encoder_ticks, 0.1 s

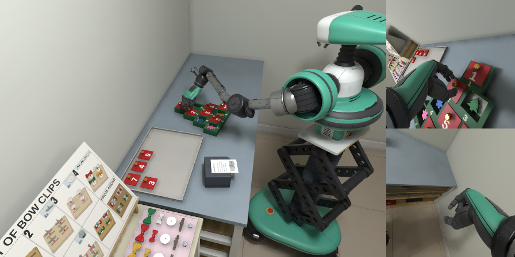R joints 20 60 37 131 74 -114 21, 364 -385 344, 0 0 -100, 100 -1 0, 10, tips 15 29 124, 15 65 126, 6 44 74, -10 40 66, -22 39 59. L joints 63 20 -34 54 2 -103 95, 633 356 68, -1 0 -100, -2 -100 0, 24, tips 15 -28 124, 23 -67 126, 7 -67 126, -10 -40 66, -22 -39 59. Torso joints 230. Base. Camera -377 1042 928, 63 -44 -64, -58 -81 0
2277,2728,2474,3535,2885,749,2291,10,15,29,124,15,65,126,6,44,74,-10,40,66,-22,39,59,2760,2278,1657,2658,2068,875,3124,24,15,-28,124,23,-67,126,7,-67,126,-10,-40,66,-22,-39,59,230,0,0,2048

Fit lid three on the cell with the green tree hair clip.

2277,2728,2474,3535,2885,749,2291,11,15,29,124,15,65,126,6,44,74,-10,40,66,-21,40,59,2763,2280,1658,2663,2068,868,3120,24,15,-28,124,23,-67,126,7,-67,125,-10,-40,66,-21,-39,59,230,0,0,2048
